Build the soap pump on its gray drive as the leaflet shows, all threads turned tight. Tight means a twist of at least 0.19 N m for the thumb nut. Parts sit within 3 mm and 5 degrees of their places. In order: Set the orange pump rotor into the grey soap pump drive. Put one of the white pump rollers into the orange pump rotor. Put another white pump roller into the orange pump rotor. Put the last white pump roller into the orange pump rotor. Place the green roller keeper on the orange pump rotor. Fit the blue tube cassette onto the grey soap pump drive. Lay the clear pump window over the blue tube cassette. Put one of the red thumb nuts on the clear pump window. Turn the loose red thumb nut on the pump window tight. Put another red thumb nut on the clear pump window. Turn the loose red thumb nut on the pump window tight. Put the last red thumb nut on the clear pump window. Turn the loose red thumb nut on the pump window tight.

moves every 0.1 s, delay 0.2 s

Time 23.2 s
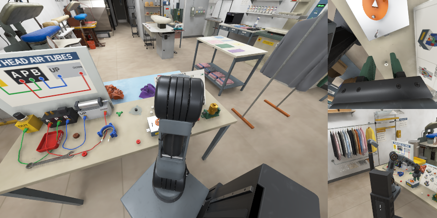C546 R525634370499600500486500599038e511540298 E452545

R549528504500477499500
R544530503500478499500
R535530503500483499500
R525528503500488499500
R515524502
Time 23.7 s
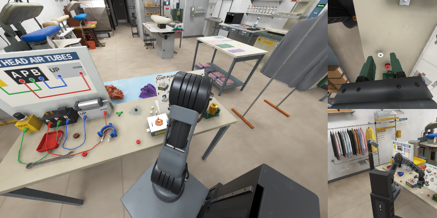C546 R549647372500600500448500585038e520544310 E452545

R508518501500498500500
R503509500
R500503500
hold
hold
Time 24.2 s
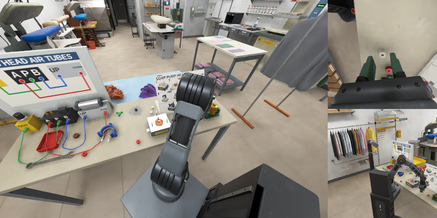C546 R555656372500600500441500581038e526549317 E452545

R500506500
R501513500
R501518501
R500517501
R499514500
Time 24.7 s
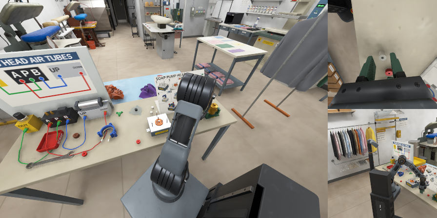C546 R555660372500600500441500581038e527550318 E452545

R500510500
R500506500
hold
hold
R500499500501500500471
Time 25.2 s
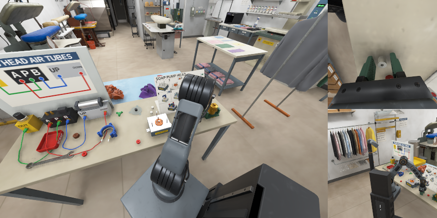C546 R555665373500600500441500581038e529552322 E452545

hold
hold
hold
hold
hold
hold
